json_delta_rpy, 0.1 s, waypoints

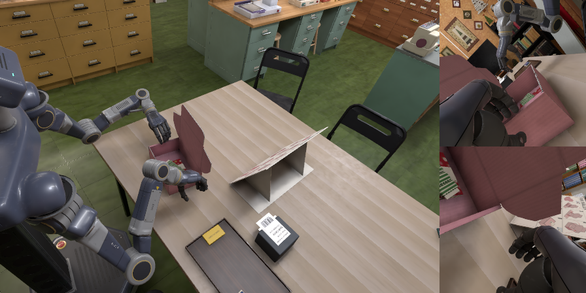R 501 -192 113, 14 -33 -93, 94 33 3, 54, tips 15 12 124, 21 81 126, 4 82 126, -12 82 121, -27 84 109. L 515 161 80, 10 -55 -83, 6 83 -55, 30, tips 15 -24 125, 21 -69 125, 3 -69 125, -12 -70 122, -27 -72 110. Base. Camera 197 -702 992, 43 55 -71, 85 -52 11

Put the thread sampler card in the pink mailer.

{"right": {"position": {"x": -0.7, "y": -58.3, "z": 0.0}, "rotation": {"roll": 1.9, "pitch": 0.7, "yaw": -0.8}, "thumb": {"thumb_x": 0.1, "thumb_y": -0.3, "thumb_z": 0.0}, "index": {"index_x": 0.0, "index_y": 0.3, "index_z": -0.1}, "middle": {"middle_x": -0.9, "middle_y": 0.5, "middle_z": -0.1}, "ring": {"ring_x": 0.0, "ring_y": 0.3, "ring_z": 0.0}, "little": {"little_x": -0.1, "little_y": -0.1, "little_z": 0.0}}, "left": {"position": {"x": 0.3, "y": 0.6, "z": -4.2}, "rotation": {"roll": 0.2, "pitch": 0.3, "yaw": 0.1}, "grip": 0.30, "thumb": {"thumb_x": -0.1, "thumb_y": -0.1, "thumb_z": 0.0}, "index": {"index_x": -0.9, "index_y": 3.3, "index_z": -0.7}, "middle": {"middle_x": 0.5, "middle_y": 0.0, "middle_z": 0.0}, "ring": {"ring_x": 0.0, "ring_y": 0.2, "ring_z": 0.0}, "little": {"little_x": -0.1, "little_y": 0.2, "little_z": 0.0}}, "base": {"forward": 0.1, "left": -0.1, "turn_left": 0.0}}
